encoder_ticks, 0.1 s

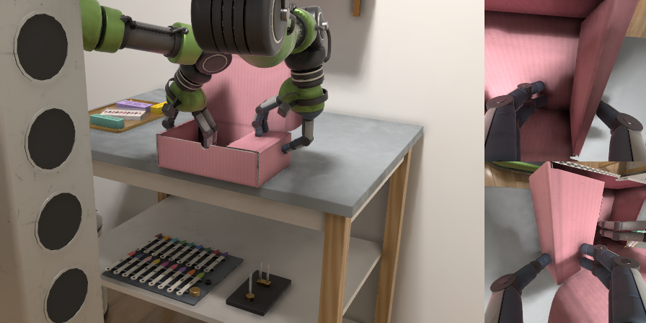R joints -10 -1 89 -9 -79 -79, 482 -94 831, 14 54 -83, -11 84 53, 43, tips 0 -31 145, 12 30 146, -12 28 146. L joints -28 6 71 -39 -91 -55, 474 103 783, 17 1 -99, 1 100 1, 55, tips 0 35 145, 12 -39 148, -12 -34 147. Torso joints 742. Base. Camera -512 -556 1170, 83 45 -34, 48 -88 2
1930,2033,3055,1942,1152,1152,43,0,-31,145,12,30,146,-12,28,146,1728,2117,2858,1599,1015,1428,55,0,35,145,12,-39,148,-12,-34,147,742,0,0,2048

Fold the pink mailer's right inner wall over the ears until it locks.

1840,2057,2992,1792,1123,1276,38,0,-27,145,12,26,146,-12,27,146,1717,2090,2958,1590,950,1390,65,0,36,145,12,-55,148,-12,-35,147,742,0,0,2048
